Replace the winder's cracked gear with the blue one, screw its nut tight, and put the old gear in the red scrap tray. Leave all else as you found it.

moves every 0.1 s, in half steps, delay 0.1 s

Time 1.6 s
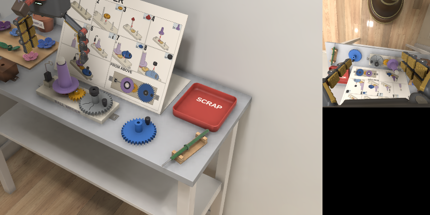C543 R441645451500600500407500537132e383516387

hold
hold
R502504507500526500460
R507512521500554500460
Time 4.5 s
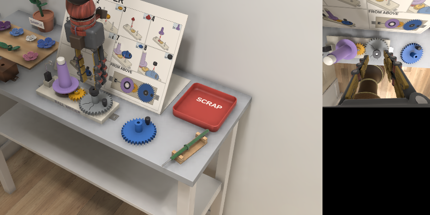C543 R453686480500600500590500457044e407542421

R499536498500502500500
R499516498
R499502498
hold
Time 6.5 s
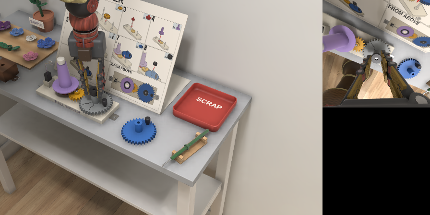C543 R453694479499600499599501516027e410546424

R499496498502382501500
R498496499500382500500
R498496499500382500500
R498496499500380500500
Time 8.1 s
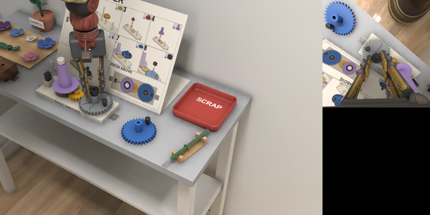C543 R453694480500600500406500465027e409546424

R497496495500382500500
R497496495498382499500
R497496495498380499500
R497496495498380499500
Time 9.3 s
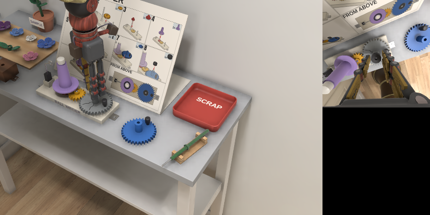C543 R453694479500600500563500423038e409546424

R500496500498508499500
R500496500498546499500
R498496499500590500500
R497498497500614500500
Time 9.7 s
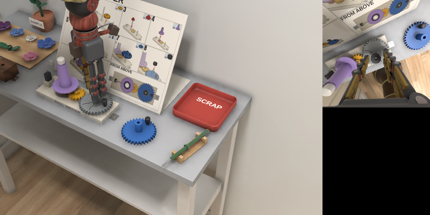C543 R453693480500600499546499411041e409547424

R499498498501618498500
R499498498501618498500
R498496499500618500500
R498496499500618500500
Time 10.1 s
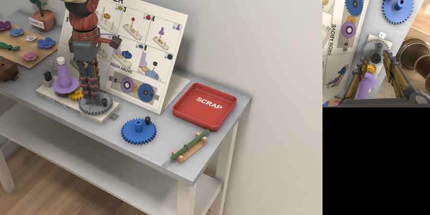C543 R453694479500600499475499403041e409547424

R500496500500618500500
R499498498500618500500
R499496498500618500500
R499496498500618500500
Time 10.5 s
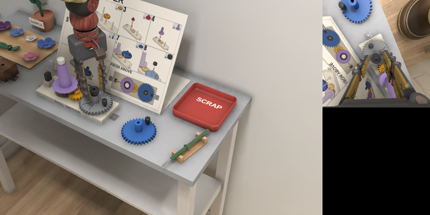C543 R453694480499600499412499453041e409547424

R499496498500618500500
R499496498498618499500
R498496499498618499500
R498496499500618500500
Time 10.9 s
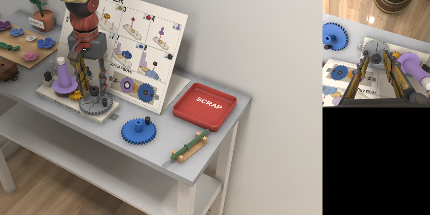C543 R453694479499600499406499534041e409547424

R499498498500618500500
R499498498500618500500
R498496499500618500500
R498496499501618498500
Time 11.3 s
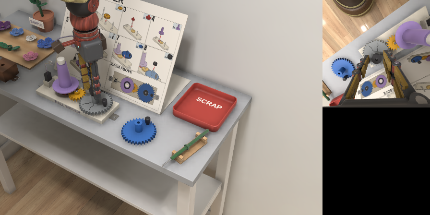C543 R453694479499600499463500593041e410547424

R499496498501618498500
R499496498500618500500
R498496499500610500500
R498496499500572500500
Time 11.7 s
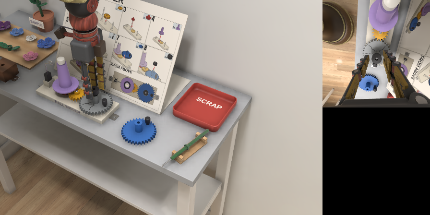C543 R453694479499600500544500590041e409547424

hold
hold
R499498498500500500477
hold
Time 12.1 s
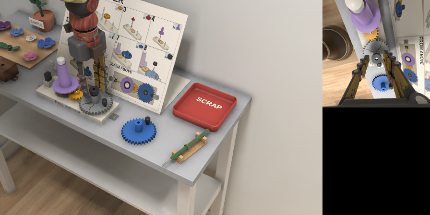C543 R453693479499600500570501572041e409547424

hold
hold
hold
hold
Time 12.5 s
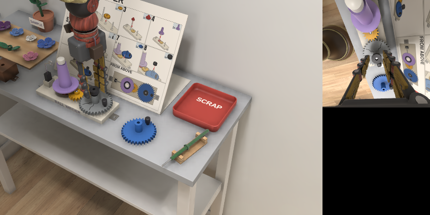C543 R453694479499600500570501572036e409547424

hold
hold
hold
hold
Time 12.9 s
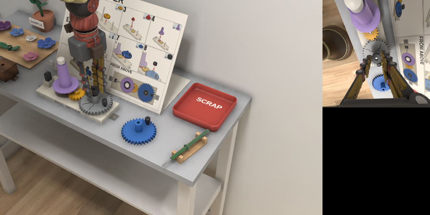C543 R453694480499600500570501572027e409547424

hold
hold
R499496498500454500500
R499496498500408500500
R499496498500382500500
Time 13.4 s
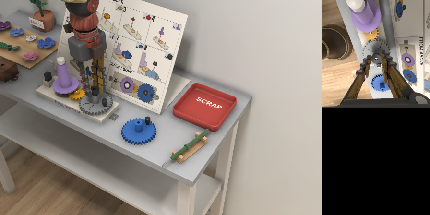C543 R453694480499600500562501578027e409547424

R497496497500382500500
R497496497500382500500
R497496497500382500500
R497496497499382502500
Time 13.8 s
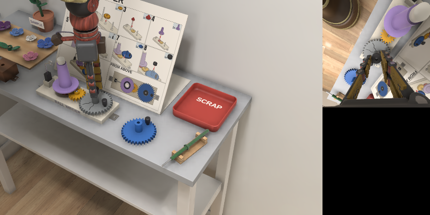C543 R453694480500600499474500597027e409547424

R497496497499382502500
R497496497499382502500
R497496497500382500500
R497496497500382500500
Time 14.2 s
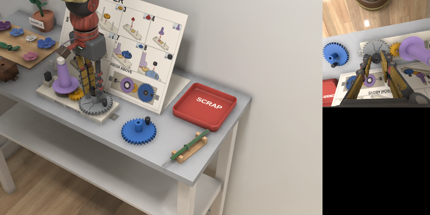C543 R453694480500600499416500555027e409547424

R497496497499380502500
R497496495499380502500
R497496495499382502500
R497496495499382502500
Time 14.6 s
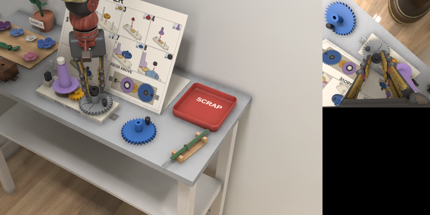C543 R453694480500600499403500474027e409547424

R497496495499382502500
R497496495499382502500
R497496495499382502500
R499496496498382499500
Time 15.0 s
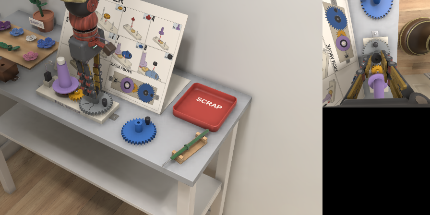C543 R453694480500600500464500407027e409547424

R499496496498382499500
R499496496500382500500
R499496496500390500514
R499496496498428499500
